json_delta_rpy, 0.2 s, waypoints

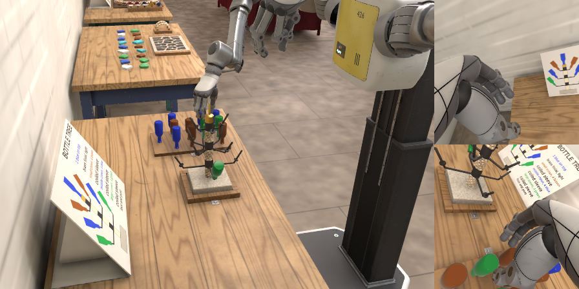R 525 -258 910, 0 0 -100, 71 71 0, 44, tips 14 21 134, 26 81 135, 7 81 136, -11 43 71. L 528 382 1346, 7 -16 -99, -91 -42 0, 39, tips 14 -23 134, 26 -78 136, 7 -78 136, -11 -43 71. Base. Camera 825 1168 1577, -20 -85 -48, -97 22 1

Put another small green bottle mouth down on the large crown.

{"right": {"position": {"x": 0.0, "y": 1.1, "z": -56.9}, "rotation": {"roll": -0.4, "pitch": 0.2, "yaw": 0.0}, "grip": 0.33, "thumb": {"thumb_x": 1.0, "thumb_y": 5.0, "thumb_z": 0.0}, "index": {"index_x": 0.0, "index_y": -3.5, "index_z": 0.0}, "middle": {"middle_x": 0.0, "middle_y": -5.4, "middle_z": 0.0}, "ring": {"ring_x": 0.0, "ring_y": 0.0, "ring_z": 0.1}}, "left": {"position": {"x": 0.1, "y": -0.3, "z": -0.1}, "thumb": {"thumb_x": -0.1, "thumb_y": 0.8, "thumb_z": -0.1}, "ring": {"ring_x": 0.0, "ring_y": -0.8, "ring_z": -0.4}}, "base": {"forward": -0.3, "left": -0.7, "turn_left": 0.0}}
